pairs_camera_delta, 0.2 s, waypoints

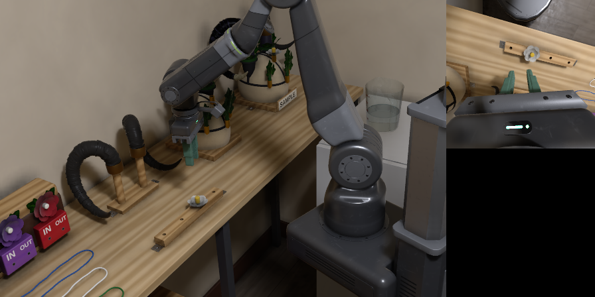R -81 23 1561, 8 86 50, -28 51 -82, 26. Base. Camera 1796, -8 -86 -50

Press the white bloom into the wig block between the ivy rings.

position x=+4 y=+28 z=-15 rotation rx=+0.5 ry=+7.8 rz=+4.3 | base forward=+0 left=+0 turn_left=+0.0
